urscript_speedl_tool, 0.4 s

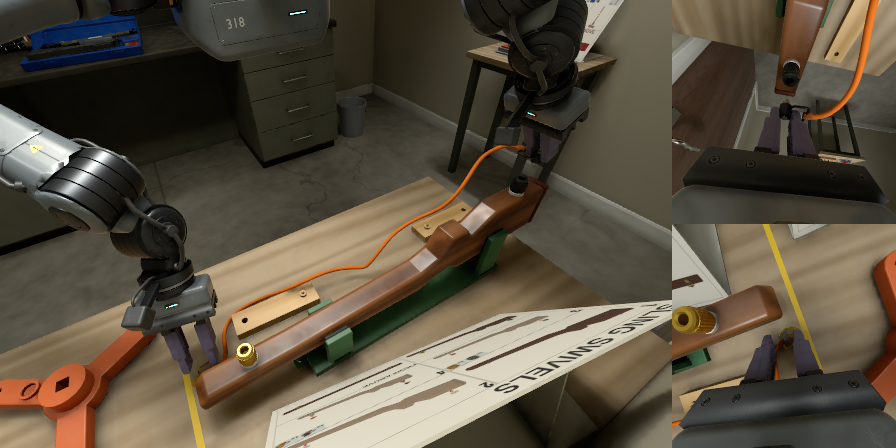R -231 468 212, 14 90 -41, -95 0 -32, 28. L 331 284 470, 43 87 25, -50 0 87, 15. Camera 528, -3 68 73, 100 5 0

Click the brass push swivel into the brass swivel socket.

speedl(in_tool([0.000, 0.000, 0.000, 0.00, 0.00, 0.00]), a=5) # right
rq_move(178) # right
speedl(in_tool([0.000, 0.000, 0.000, 0.00, 0.00, 0.00]), a=5) # left
rq_move(255) # left
